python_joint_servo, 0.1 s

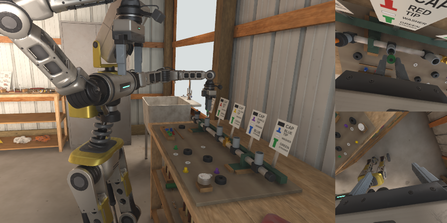R joints 17 137 17 109 -33 104 -154, 256 -312 467, 0 0 -100, 0 -100 0, 110. L joints 98 70 -96 74 92 -93 29, 457 497 196, 0 0 -100, 43 -90 0, 24. Torso joints 473. Base. Camera 482 -897 499, -19 95 -23, 98 21 2
right.servo_j([0.302, 2.383, 0.301, 1.895, -0.584, 1.807, -2.692])
right.gripper.move(0.110)
left.servo_j([1.713, 1.224, -1.676, 1.288, 1.609, -1.616, 0.504])
left.gripper.move(0.024)
torso.move(0.473)
base.move(0.000, 0.000, 0.000)

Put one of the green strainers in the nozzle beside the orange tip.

left.servo_j([1.704, 1.225, -1.677, 1.289, 1.609, -1.606, 0.504])
left.gripper.move(0.020)
